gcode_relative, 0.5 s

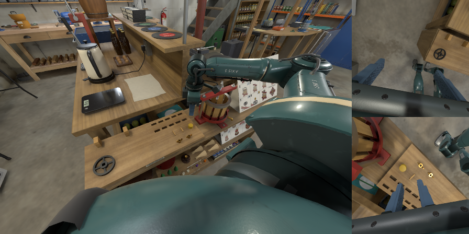R 383 -338 181, 0 -1 -100, -76 66 0, 30. L 482 332 409, 0 0 -100, 0 -100 0, 110. Base. Head -35 46. Camera 95 -46 557, 56 -40 -72, -58 -82 0

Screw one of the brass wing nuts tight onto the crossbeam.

T1 G91 G1 X-22.8 Y74.3 Z-88.2 A-0.1 B-0.4 C29.9 S30.3
